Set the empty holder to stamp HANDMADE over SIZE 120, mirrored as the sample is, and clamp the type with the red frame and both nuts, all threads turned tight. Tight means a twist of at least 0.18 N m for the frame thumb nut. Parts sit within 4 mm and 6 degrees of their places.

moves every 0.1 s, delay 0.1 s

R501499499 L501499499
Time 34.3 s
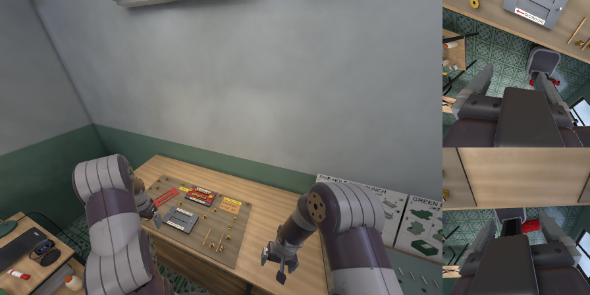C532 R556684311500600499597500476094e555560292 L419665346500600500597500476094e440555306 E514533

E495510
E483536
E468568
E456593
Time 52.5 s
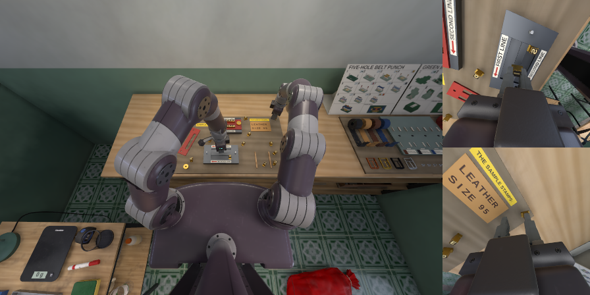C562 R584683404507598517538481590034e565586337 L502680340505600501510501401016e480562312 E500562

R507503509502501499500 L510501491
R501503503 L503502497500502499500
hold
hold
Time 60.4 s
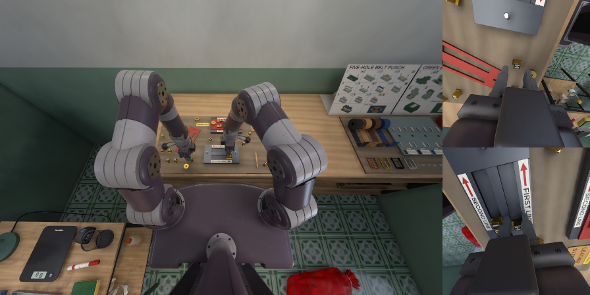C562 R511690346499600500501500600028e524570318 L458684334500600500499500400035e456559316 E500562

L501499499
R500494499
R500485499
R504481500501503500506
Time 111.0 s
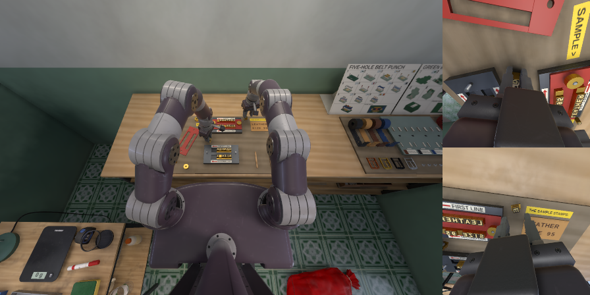C562 R542684403498600507595500530034e545591339 L481692366500600499542500591015e471577329 E500562

hold
L499491499
L499479499
L500471498500499500500
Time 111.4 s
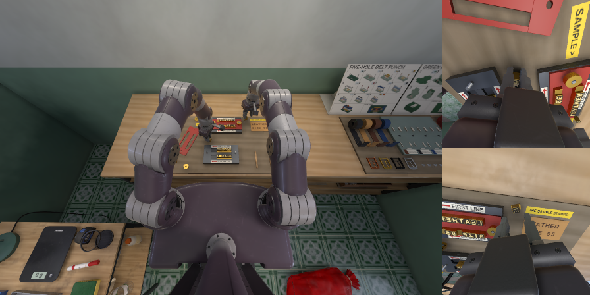C562 R542684403498600506595500530034e545591339 L481690366500600500542500591016e471576329 E500562

L502472495500498500500
L504479487500493500500
L508488476500486500500
L512494467500481500500
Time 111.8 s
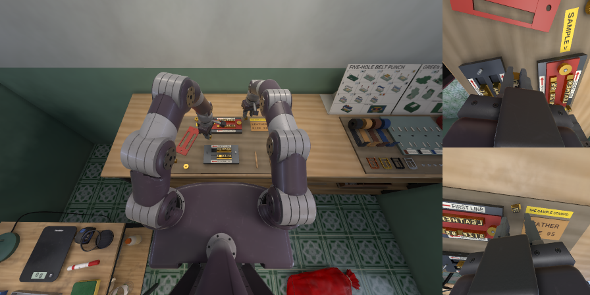C562 R542684403498600506595500530034e545591339 L483680361500600500531500595016e471566323 E500562

L513497463499478500500
L511499466499480500500
L509500473499484500500
L505501483500490499500
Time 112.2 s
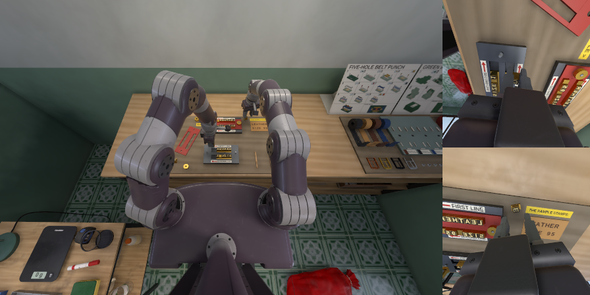C562 R541684403498600506595500530034e545591339 L487679349500600500506500600016e474562318 E500562

L502502493
L500502498500499500500
hold
hold
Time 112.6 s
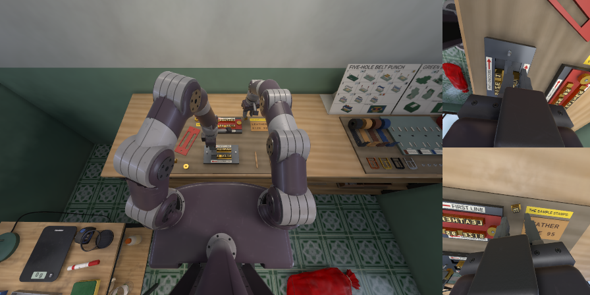C562 R542684403498600506595500530034e545591339 L488680346500600500500500600016e475562316 E500562

hold
R500504500 L501509498497500500500
R500510501 L501518498495500500500
R500514501 L501519499
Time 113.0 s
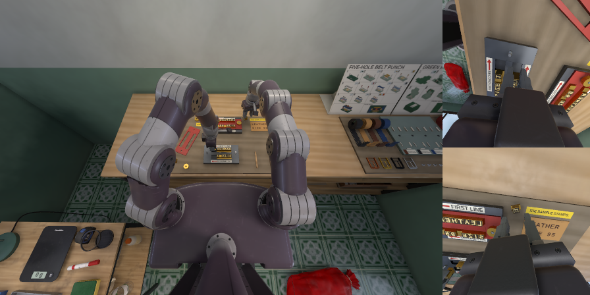C562 R542685404498600506595500530034e545592340 L489683346500600497500503600016e476563318 E500562

R500513501 L501513499499500499500
R499511500 L502506500
R499509499 L501502501
R499507500 L501503501502500500500
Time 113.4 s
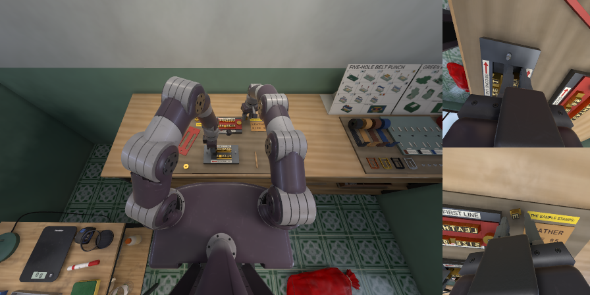C562 R542691404498600506595500530034e545598341 L489688346500600495500505600016e477569321 E500562

R500505500 L501502499504500500500
R500502499 L501502498504500500500
R500500499 L501502498503500500500
hold
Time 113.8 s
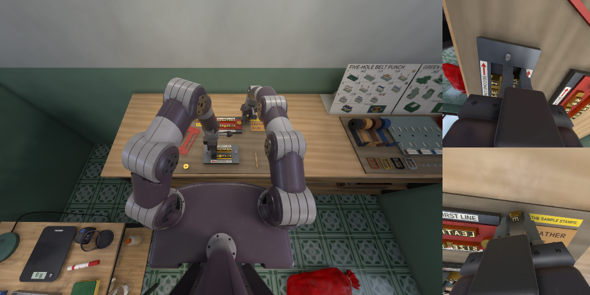C562 R542693404498600506595500530034e545600341 L490690346500600500500500600016e478569320 E500562

hold
hold
hold
R500499499500500500475 L501500499500500500513
hold
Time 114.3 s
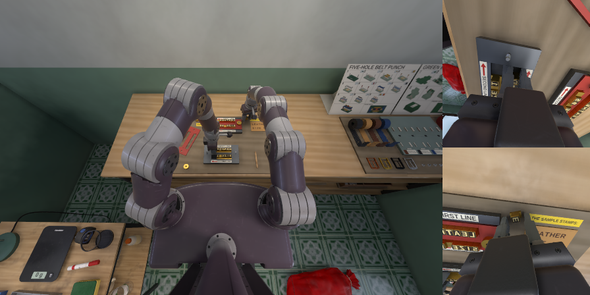C562 R542693404498600507595500530034e545600341 L490690346500600500500500600016e478569320 E500562

hold
hold
R499497498 L499497499
R499485498 L499489499
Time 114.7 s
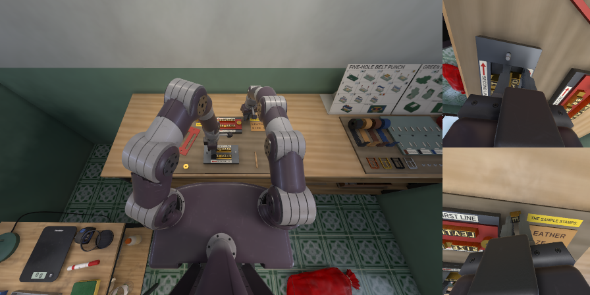C562 R541693404498600506595500530015e545600341 L490690346500600500500500600029e478569320 E500562

R499472499 L498481499500500500506
R498469497500501500500 L494482502500502500500
R495475494500504500500 L487487507500504500500
R488484486499512500500 L474494515500507501500
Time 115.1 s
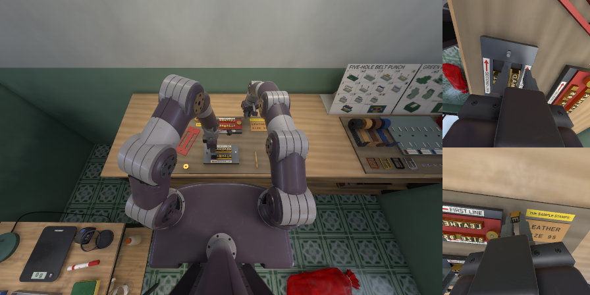C562 R541684404498600507595500530015e544593340 L489684347500600500501500600035e476565318 E500562

R479491477498520500500 L461498523501511501500
R467495466498530500500 L447500531501516501500
R458497457498539500500 L437499536501519501500
R452498450498545501500 L432500539501520502500
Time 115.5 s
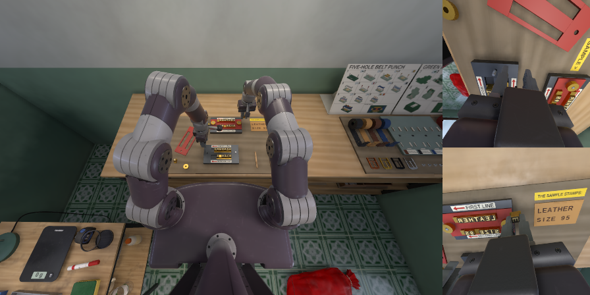C562 R533680395500600506600500502015e539582335 L474683356500600501516499599035e466565322 E500562

R450499447499547501500 L431500540502521503500
R449500446499548500500 L430500541502521503500
R449500446499549500500 L430499542502521503500
R450499447499548500500 L431500541501521503500
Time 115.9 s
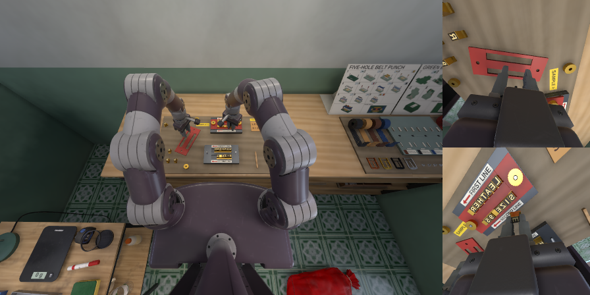C562 R513680374503600504579500439015e526572326 L446683373499600502545499589035e449571329 E500562

R451499449499547500500 L434500539501520503500
R457499454500542500500 L443500534502517503500
R465500462500534500500 L453499528502514503500
R476500473500524500500 L469499519501510502500
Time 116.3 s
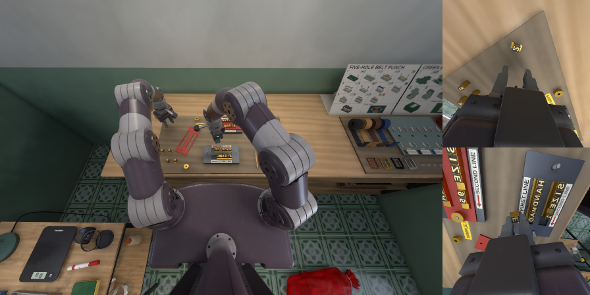C562 R493680353507600501524500403015e514569315 L419683390497600503568499573035e434583334 E500562

R486501483500515500500 L481499512501507502500
R494502492500507500500 L492500506
R499503497 L498501501
hold
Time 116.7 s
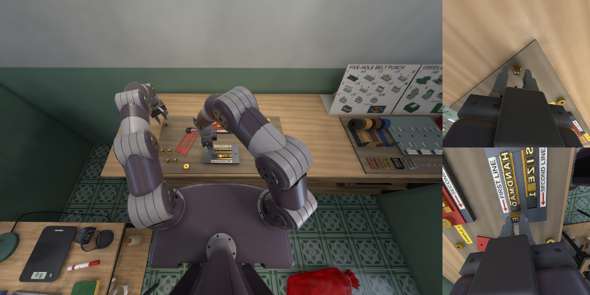C562 R486681346508600500499500400015e509569312 L409683396496600505575500566035e430591336 E500562

hold
L501499499
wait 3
L502498499
R502499500
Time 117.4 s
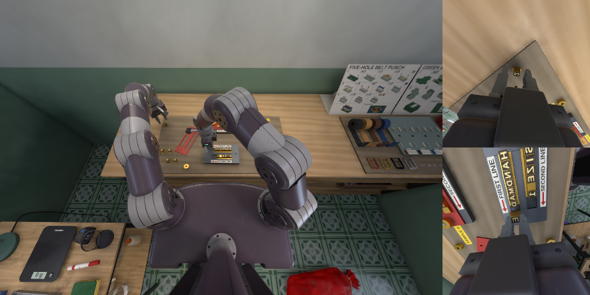C562 R486681346507600500500500400015e509569312 L409683396495600505575500566035e430591336 E500562

L502498499
R502499499
hold
hold
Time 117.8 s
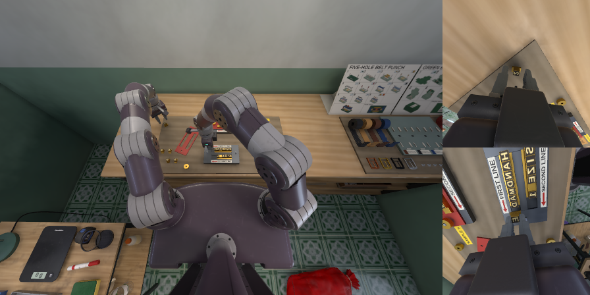C562 R486681346507600500500500400015e509569312 L409683396495600505575500566035e430590336 E500562

R502509499498500500500 L503503499
R503518498496500500500 L504507500500501500500
R503518498496500501500 L503511500
R503512499498500501500 L502512500
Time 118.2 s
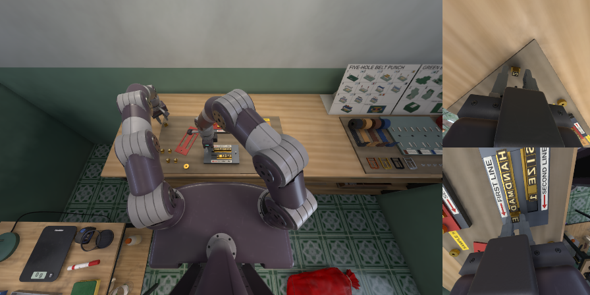C562 R487687345507600495500495400015e508574315 L410686396496600505576500565035e430593337 E500562

R503506501 L501510499
R502502501 L501509499
R502501500502500500500 L500507499
R502502499504500500500 L501505499
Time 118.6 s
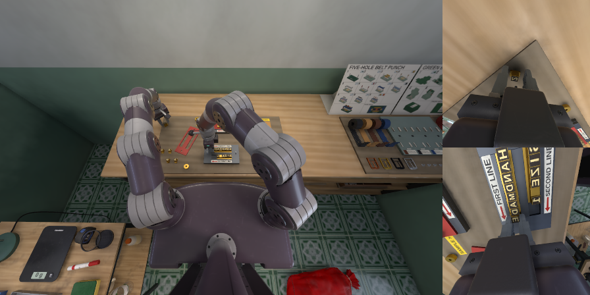C562 R487689346507600495499495400015e508575316 L410690397496600505576500565035e430596337 E500562

R502503498504500500500 L501502499
R503503498
R503501498501500500500
hold
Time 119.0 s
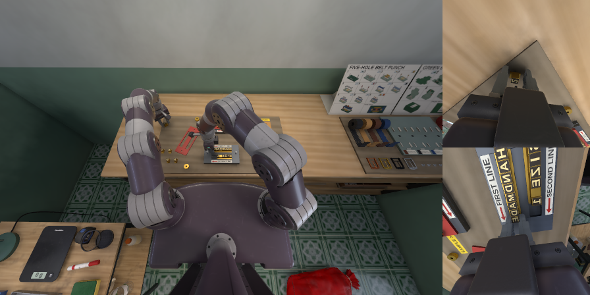C562 R487690346506600499499499400015e508575315 L411692397496600505576500565035e430597337 E500562

L501499499
hold
R503501498500500499513 L501499499500500500475
L501498499
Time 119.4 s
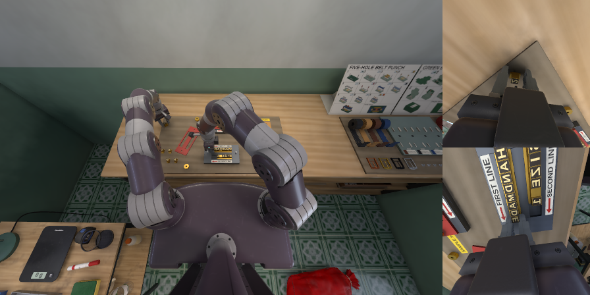C562 R487690346506600500499500400015e508575315 L411692397496600505576500565033e430597337 E500562

hold
hold
R501497499 L501496499
R501488499 L501485499
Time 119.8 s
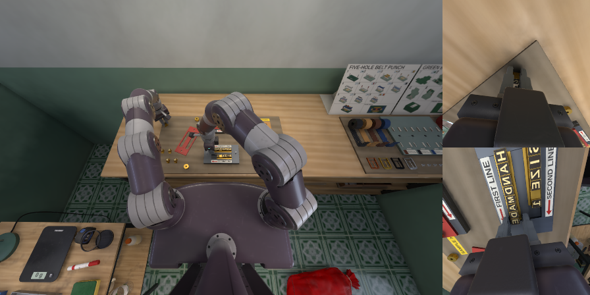C562 R488690346507600500500500400028e508575315 L410692397496600505576500565016e430597337 E500562

R502480499500499500506 L501474499
R509480498500493501500 L503471497
R519486496499484501500 L507476494500498500500
R535493492498469502500 L519485486500494500500
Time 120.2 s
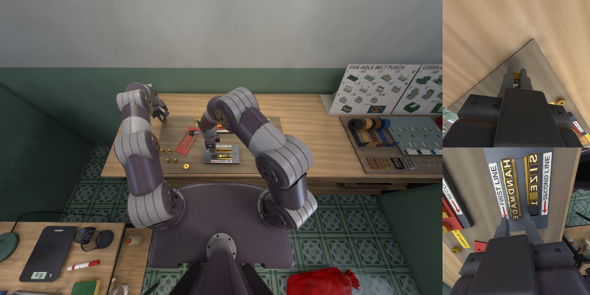C562 R490684345506600500507500400034e510570313 L411682396496600505576500565016e431591336 E500562

R550498489497456502500 L531492476500491500500
R560499488497447503500 L547495464499486500500
R565499487497442503500 L559497454499482499500
R567499486498441503500e543490500 L567498448499479499500
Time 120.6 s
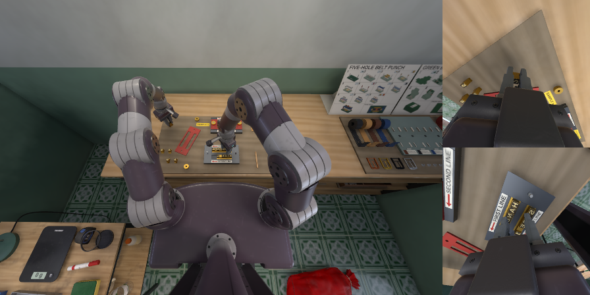C562 R511683341502600499567498425034e522564313 L426680385494600505564500577016e437578332 E500562

R566499486499441503500e544493499 L571499445499478499500
R565500486500442503500e545496496 L571499445499478499500e524486490
R564500487501443503500 L569498447499479499500
R564500487501443503500 L569499446499478499500
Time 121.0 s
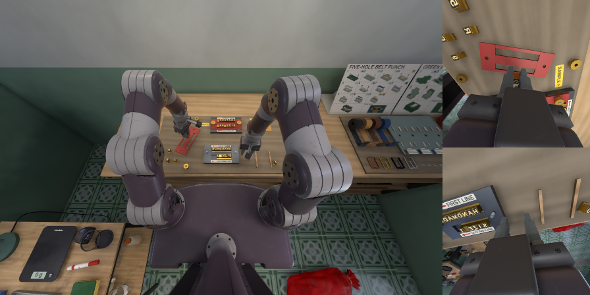C562 R538682336497600498600503501034e540560312 L454679363494600503537500593016e453565325 E500562

R565499486502443503500 L569499446499478499500
R563499486503444503500 L561499452499481499500
R558500487503448503500 L551500459499484499500
R544501491502460502500 L536500471499488499500
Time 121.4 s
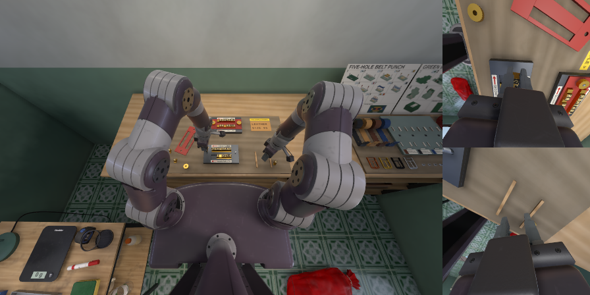C562 R566682330491600497560508579034e562561307 L482679341492600501507500600016e474559313 E500562

R528501494502474500500 L522500482499493499500
R513502497501487499500 L510501491500496499500
R504502499 L503502497
L500502499
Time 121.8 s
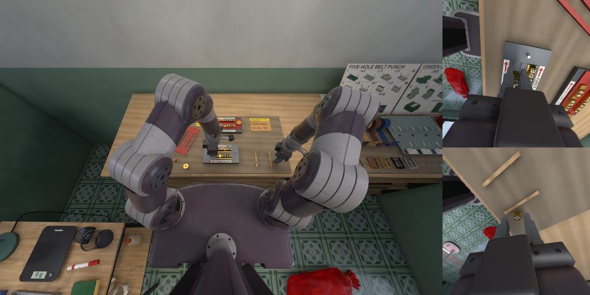C562 R574683329490599496539507592034e567562305 L489680336493600500499500600016e478559311 E500562

hold
hold
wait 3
R498499499 L498500500
hold
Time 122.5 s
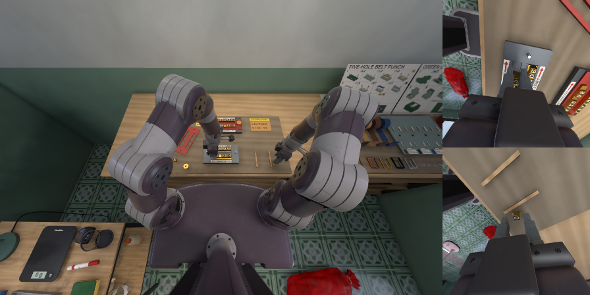C562 R574684329491600496539507592034e567562306 L489680336493600500499500600016e479560311 E500562

R498499499 L498499499
hold
hold
R498504500500501500500 L499509499497501500500
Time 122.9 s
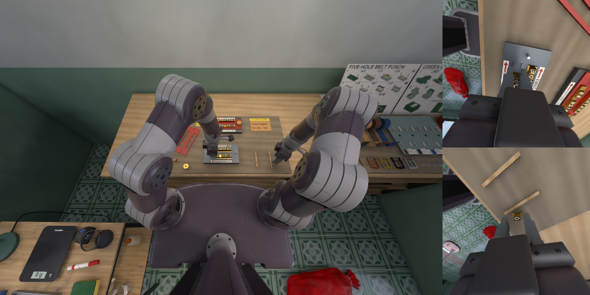C562 R574684329491600496539507592034e567562306 L488680336493600500499500600016e478560311 E500562

R497509500500503500500 L499518499495501500500
R497512500 L500518500
R498512500 L500512500499500500500
R498511498 L500506500
